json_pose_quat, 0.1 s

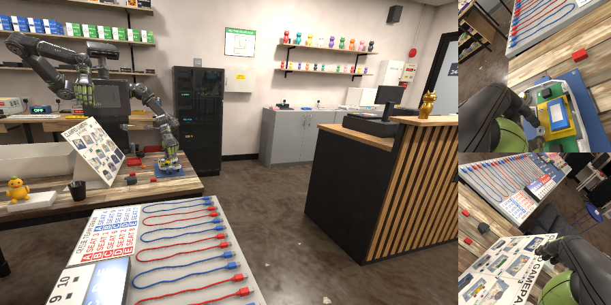R 424 -45 1106, 0 0 -100, 100 0 0, 96, tips 15 -12 123, 21 106 124, 4 106 125, -13 107 122, -28 104 102. L 563 312 805, -1 0 -100, -98 -22 1, 3, tips 12 -34 123, 16 -61 124, 7 -44 67, -10 -40 59, -22 -40 53. Base. Camera 1747 138 1244, -86 40 -32, 41 91 4
{"right": {"position": [0.424, -0.045, 1.106], "rotation": [0.000, 0.707, 0.707, -0.001], "gripper": 0.096, "thumb": [0.015, -0.012, 0.123], "index": [0.021, 0.106, 0.124], "middle": [0.004, 0.106, 0.125], "ring": [-0.013, 0.107, 0.122], "little": [-0.028, 0.104, 0.102]}, "left": {"position": [0.563, 0.312, 0.805], "rotation": [0.003, 0.780, -0.626, -0.006], "gripper": 0.003, "thumb": [0.012, -0.034, 0.123], "index": [0.016, -0.061, 0.124], "middle": [0.007, -0.044, 0.067], "ring": [-0.010, -0.040, 0.059], "little": [-0.022, -0.040, 0.053]}, "base": [0.000, 0.000, 0.000]}

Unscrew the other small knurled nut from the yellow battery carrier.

{"right": {"position": [0.424, -0.044, 1.107]}, "left": {"position": [0.564, 0.315, 0.804], "rotation": [0.002, 0.629, -0.777, -0.006], "gripper": 0.002, "thumb": [0.013, -0.036, 0.123], "index": [0.016, -0.060, 0.124], "little": [-0.022, -0.040, 0.054]}}
